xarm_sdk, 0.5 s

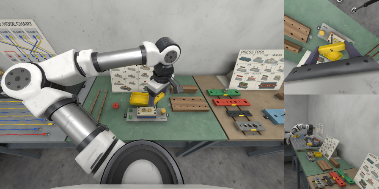R 535 -76 210, 0 -2 -100, -69 73 -1, 79. Base. Head 0 49. Camera 248 0 563, 66 0 -75, 0 -100 0
arm.set_servo_cartesian([534.5, -76.5, 210.4, -179.2, -0.5, -136.7])
arm.set_gripper_position(609)
base.move(0.0, 0.0, 0.0)
head.move(0.0, 48.7)

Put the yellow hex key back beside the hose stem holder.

arm.set_servo_cartesian([534.8, -76.5, 191.0, -179.2, -0.5, -136.7])
arm.set_gripper_position(532)
base.move(0.0, 0.1, 0.0)
